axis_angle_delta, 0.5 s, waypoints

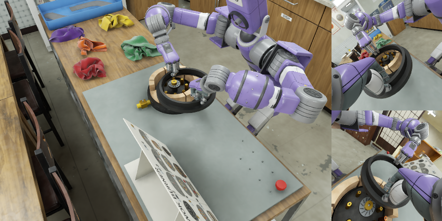R 457 -99 181, 0 0 -100, 1 100 0, 4, tips 15 38 124, 23 56 125, 6 57 125, -10 44 55. L 457 123 182, 0 1 -100, 2 100 1, 4, tips 15 -38 123, 21 -56 125, 6 -56 126, -10 -43 56. Base. Camera 946 756 967, -31 -61 -73, -87 50 -4

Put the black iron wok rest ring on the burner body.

right position: -1.3 -10.1 -0.2; rotation: -0.90 0.43 0.11 0.4; gripper: 0.0; thumb: 0.2 3.7 -2.1; index: -0.3 -1.9 -0.9; middle: 0.0 -2.0 -1.1; ring: 0.0 0.0 0.0
left position: -1.3 -10.1 -0.2; rotation: -0.87 -0.44 0.24 0.2; gripper: 0.0; thumb: 0.2 -3.5 -1.9; index: -0.1 2.0 -0.9; middle: -0.1 2.1 -1.2; ring: 0.0 0.0 0.0
base: 0.0 0.0 0.0
